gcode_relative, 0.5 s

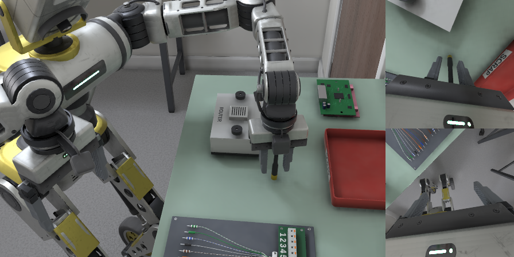R 301 -221 213, 0 0 -100, 0 -100 0, 110. L 475 148 40, 0 0 -100, 79 61 0, 38. Base. Camera 733 -459 725, -46 60 -66, 82 56 -7

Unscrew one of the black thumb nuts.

T2 G91 G1 X-0.2 Y0.0 Z50.1 A0.0 B0.0 C-24.3 S37.5
